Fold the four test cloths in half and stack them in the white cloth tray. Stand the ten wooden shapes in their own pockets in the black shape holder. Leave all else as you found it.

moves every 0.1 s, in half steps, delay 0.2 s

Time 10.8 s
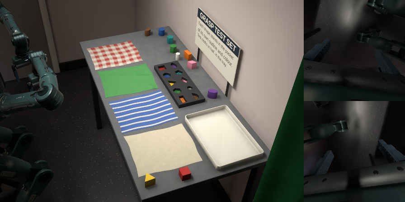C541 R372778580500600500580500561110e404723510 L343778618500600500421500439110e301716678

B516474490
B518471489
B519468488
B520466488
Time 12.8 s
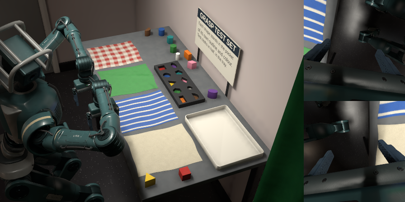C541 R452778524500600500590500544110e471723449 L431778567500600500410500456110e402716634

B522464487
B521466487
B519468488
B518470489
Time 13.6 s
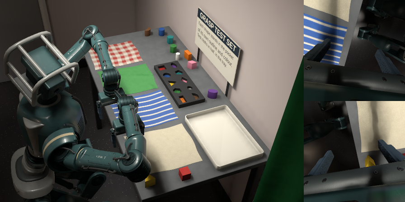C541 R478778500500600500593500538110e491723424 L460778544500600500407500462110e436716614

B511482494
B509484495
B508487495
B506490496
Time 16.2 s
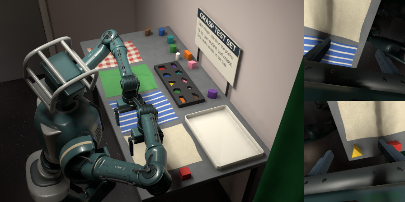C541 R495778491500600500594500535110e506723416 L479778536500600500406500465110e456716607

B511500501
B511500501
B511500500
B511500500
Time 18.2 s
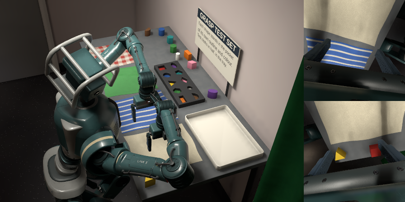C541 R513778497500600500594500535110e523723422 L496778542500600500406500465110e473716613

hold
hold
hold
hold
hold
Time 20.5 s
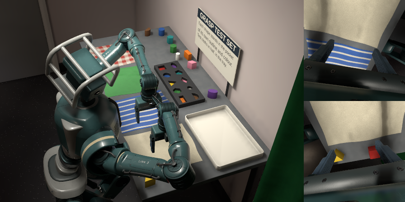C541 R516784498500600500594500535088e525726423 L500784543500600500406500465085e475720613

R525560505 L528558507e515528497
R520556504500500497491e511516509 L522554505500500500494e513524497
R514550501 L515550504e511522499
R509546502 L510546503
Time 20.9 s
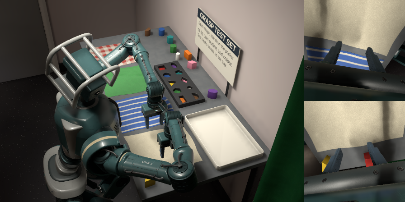C541 R521796500499600500594501534057e528732425 L506796544500600500406500465057e479727612

R504542501 L506542502
R503538500 L502538501
R500534500 L498534499
R500530500 L498528499
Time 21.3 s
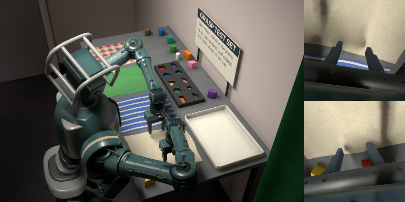C541 R523805500500600500594500535056e529735426 L508805545500600500406500465057e481731612

R500516500 L500516500
hold
hold
hold
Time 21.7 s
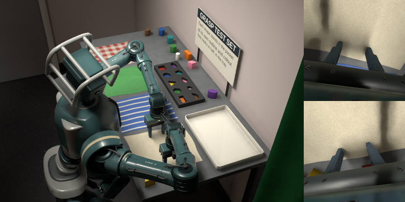C541 R523810500501600500594499535056e530737426 L508810545500600500406500465057e481733612

R500504500
L500504500
R498504499499500502500
L500506500
R500506500
hold
L500504500
hold
R498504499 L500506500
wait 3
R500506500 L500504500
hold
hold
R498504499500500503492 L500506500499500502492
hold
hold
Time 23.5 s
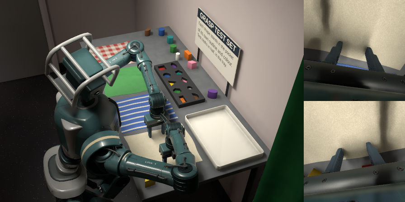C541 R523810500501600500594499535056e530737426 L508810545500600501406501465057e482733612

R498506499
R498506499499500502494 L497504500499500502493
hold
L497506500
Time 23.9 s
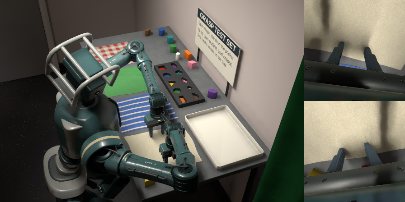C541 R523810500501600500594499535045e530737426 L508810545501600500406501465045e481733612

R500500500500500500500 L500500500500500500500
hold
hold
hold
hold
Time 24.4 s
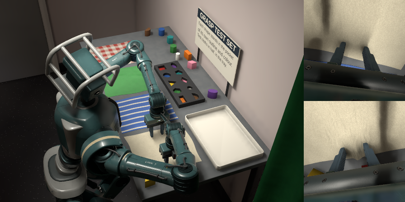C541 R523810500501600500594499535043e530737426 L508810545501600500406501465043e481733612

R500502500
R500504500 L500504500
R500506500 L500506500
R500508500 L500508500
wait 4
R500508500500500500490 L500508500500500500490
R500506500500500500490 L500508500500500500490
R500506500502500501490 L500508500500500500490
R503508500502500501490 L502508501500500500490
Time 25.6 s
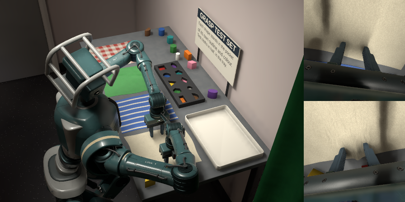C541 R523810500501600500594499535039e530737427 L508810545501600501406501465039e482733612

R503508500500500500490 L502506501500500500490
R500508500500500500490 L502506501499500502490
R500506500500500500490 L502508501499500502490
R501506498500500500491 L500508500500500500492
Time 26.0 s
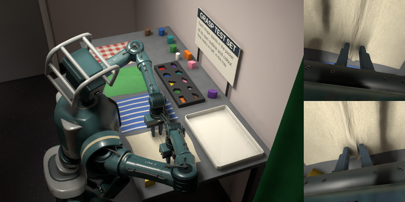C541 R523810500501600500594499535021e530737427 L508810545501600500406501465021e482733612

R503508500500500500492 L500508500500500500492
L497506500
R503506500
L500508500500500500495
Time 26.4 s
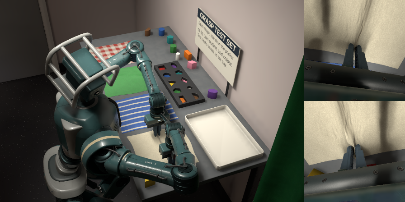C541 R523810500501600500594499535008e530737426 L508810545501600500406501465007e481733612

hold
R503508500
hold
L500506500
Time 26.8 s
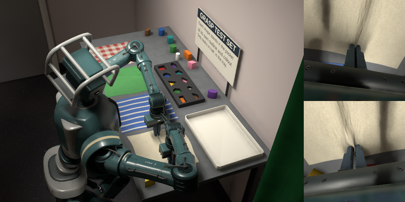C541 R523810500501600500594499535008e530737426 L508810545501600500406501465002e481733612

hold
R503506500
L500508500
hold
R503508500
hold
hold
hold
R503506500 L500506500
hold
hold
R503508500 L502508501
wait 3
R503506500 L500506500
hold
R503508500
R503508500500500500500 L502508501
hold
R503506500
hold
R503508500
L500506500
hold
hold
R503506500 L502508501
hold
hold
R503508500
L500506500
hold
hold
L502508501
R503506500
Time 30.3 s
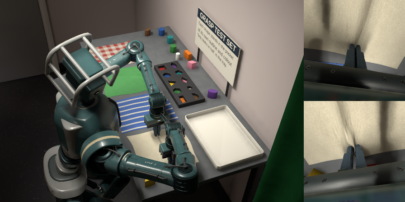C541 R523810500501600500594499535008e530737426 L508810545501600500406501465002e481733612

hold
R503508500
L500506500
hold
hold
hold
R503506500
hold
R503504500
L502504501
hold
R503504500500500500495
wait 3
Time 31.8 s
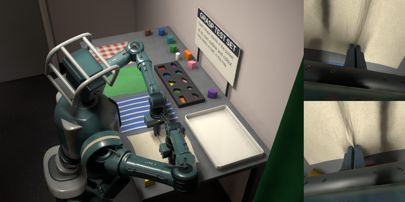C541 R523810500501600500594499535003e530738426 L508810545501600500406501465002e481734612

hold
R500496500 L500496500
R500486500 L500488500
R500472500 L502474501
R500462500 L500460503
R500454500 L499452502
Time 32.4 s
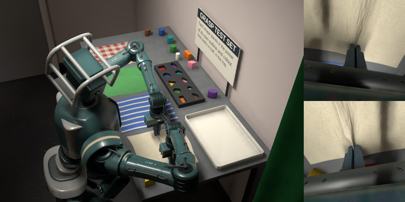C541 R523808500501600500594499535002e530736426 L508808545501600500406501465002e481732612

R500448500502500501500 L500450500
R500446500 L500448500500500503500
R500446500 L502448501
R499448502e491472498 L502448501e488470498
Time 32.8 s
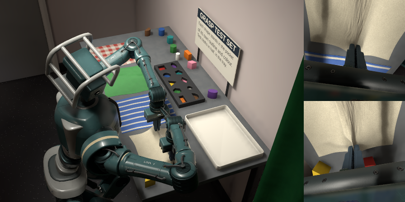C541 R523798500501600501594499535002e528733424 L508798545501600500406501465002e479728613

R500448500 L500448500
R500446500 L500446500
R502446501 L500448500
R502448501 L502448501
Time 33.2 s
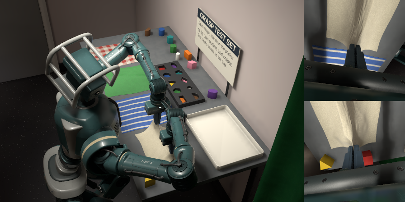C541 R523787500501600500594499535002e526728424 L508787545500600500406500465002e476722613

R504448501502500501500 L504448501
R509448502 L509450502501502498500
R514450501501500498500 L513452503503500497500
R523454503502500494500e493478505 L521454507502500494500e492474491
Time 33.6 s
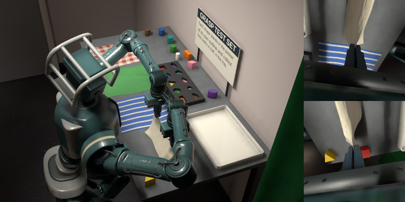C541 R524776500500600501594499535002e525724424 L509776545500600500406500465002e475718612

R532458505502500491500e493478505 L526458509502500494500
R535464505502500491500 L529466509504500493500
R535472505502500491500 L529472509504500493500
R527480504 L523478506502500494500
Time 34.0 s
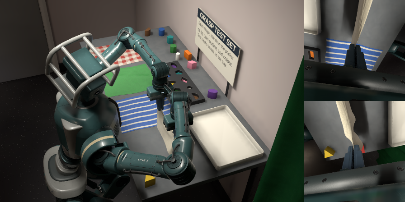C541 R529767501504600502594495534002e524720425 L513767546504600501406504466002e473714611

R519486502501500496500 L517484504503500497500
R510492500
L502498501501500498500
hold
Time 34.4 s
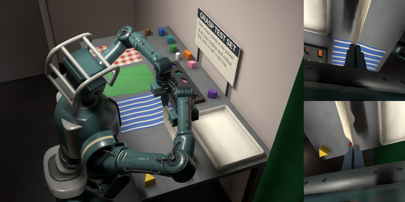C541 R534763502508600503594492534002e524720426 L517763547507600503406508466002e474713610

R500500500
hold
hold
hold
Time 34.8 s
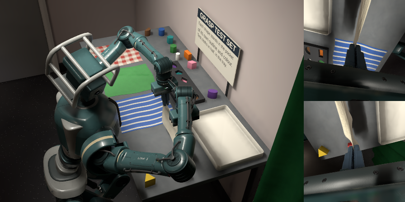C541 R534762503508600503593491534002e524720426 L517762547508600503406509466002e474713610

hold
hold
hold
hold
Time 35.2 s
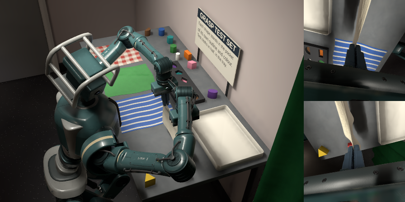C541 R534762503508600503593491534002e524720426 L517762547508600503406509466002e474713610

hold
hold
hold
hold
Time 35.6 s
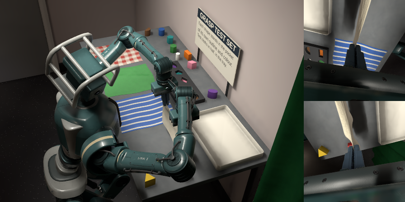C541 R534762503508600503593491534002e524720426 L517762547508600503406509466002e474713610

hold
hold
hold
hold
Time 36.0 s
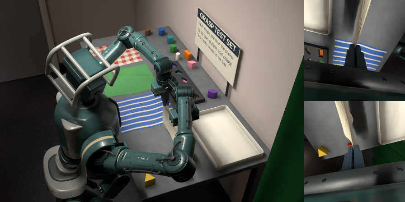C541 R534762503508600503593491534002e524720426 L517762547508600503406509466002e474713610

R507500501501500498500 L507500504501500498500
R519500502501500496500 L516500506503500497500
R530500504501500493500 L528502507502500494500
R541502507502500491500 L539502509505500491500
R551502511505500488500 L551500514505498488500
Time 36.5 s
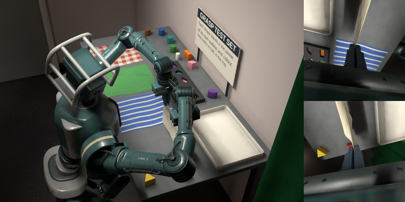C541 R536762503509599504593490534002e524720426 L519762548509600503407510466002e474713609

R562500512506500484500e504500508 L563500515504500485500e507498488
R573500516505502481500e504498511 L573500519507500482500
R580498516505502481500e507502511 L577500520508500481500
R584500515507500479500e508506512 L582500521508498481500
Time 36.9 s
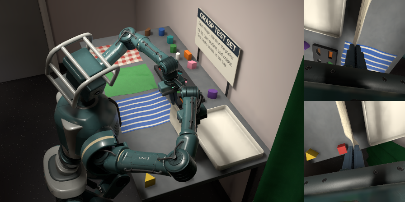C541 R545762505517598507592482534002e525720427 L529762550517598506408518466002e476713607

R585500516507500479500e508506512 L584500520507500479500
R583500516507502479500 L582500521507500479500
R583500516507502479500 L580500522508500481500
R580500516507500479500 L579502524508498481500
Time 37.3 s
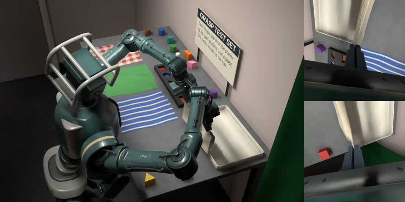C541 R562762509529595511589469533002e527721430 L545762553529595511411531467002e479714603

R577502517505500481500 L576504524508498481500
R576502518504502483500 L572504526507500482500
R571504517504502483500e509504523 L569504526506500484500e514510483
R568504518506500484500e509504523 L566506526506500484500
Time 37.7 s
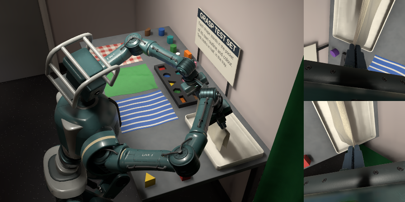C541 R579761514542589516584455531002e530724435 L563762558543589516417545469002e484718599

R567506516506500484500e509508520 L565506525507498485500
R567508516504502485500 L562506525507498485500
R564506517504502485500 L561508527506498487500
R563506518504502485500 L560508528506500487500
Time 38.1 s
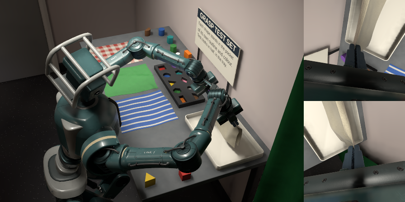C541 R593762519551584519578445529002e532725441 L576762562551584519422555471002e487720594

R564504517504502483500 L560506528506500487500
R563506515503502484500 L560506528507498485500
R563506515504500485500 L560508528507498485500
R558512514503500487500 L555512527506498487500
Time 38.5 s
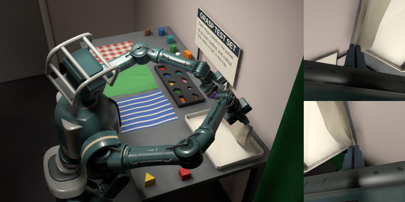C541 R605763524559578522573437527002e534728447 L589763567559578521427563473002e491725590

R554516510503502487500e505512525 L549518525505498488500
R537526505503502490500 L535526521505498491500
R526530500 L520532514
R514536496500502497500 L510534510
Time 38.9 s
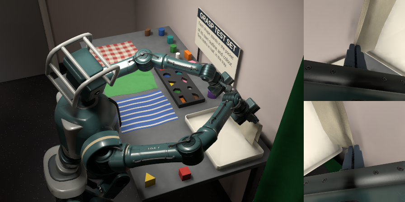C541 R615766528565572525567431525002e536731452 L599766570565572523433569475002e494731585

R507534495 L502534510e502508501
R498534490 L495532506
R492530488499502502500 L487530503
R485526487 L480526502500498503500
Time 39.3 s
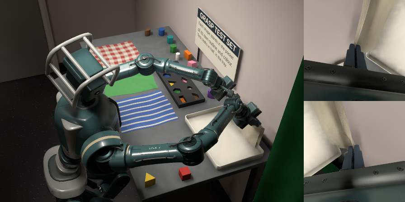C541 R617772529566571525566429525002e536734452 L601772571566571524433571475002e494734585

R479522488497502503500 L474522500499498504500
R474520484497502503500 L471518497499498504500
R474520484499502504500 L471518497499498504500
R476522482498502506500 L471520497501498506500
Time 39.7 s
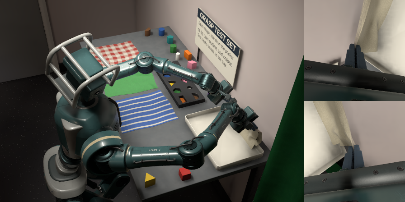C541 R613777527565572524567431525002e536735449 L597777570565572523432569475002e493733589

R474524484496500507500 L471524497499498507500
R474526484495500506500 L471526497499498507500
R474528484498502506500e497498485 L470528496498500506500
R476530485498502506500 L471528497499500507500
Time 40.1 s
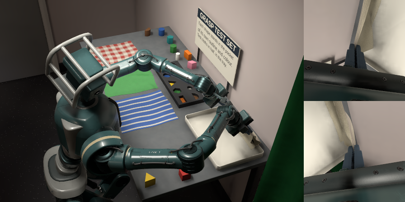C541 R607781525562575524570434526002e536736445 L592782568562575523430566474002e492733592

R477526487496502507500 L474526497498498509500
R480522486 L478522498
R486516489497502503500 L483516499499498504500
R494510492 L489510501
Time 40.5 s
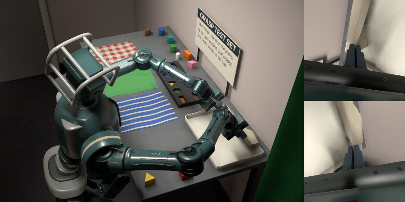C541 R602787523559578522573437527002e535736443 L586787566559578521427563473002e491734595

R499506494499500502500
hold
hold
L499502507
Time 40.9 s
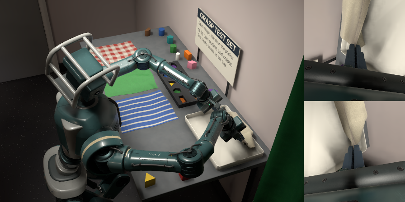C541 R601788522558578522573438528002e535737442 L585788565558579521426562473002e491734595

hold
hold
hold
R495500493499502502500 L492500504
R488498490497502503500 L484500500500498503500
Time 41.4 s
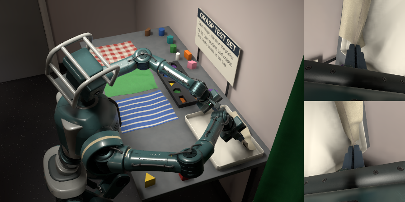C541 R601788522558579522574438528002e535737442 L585788565558579521426562473002e491734595

R479496488499502504500 L477498497501498506500e493484505
R473498486498502506500 L471498494499498507500
R470498486498502506500 L469496493
R470498486498502506500 L468498495498500506500
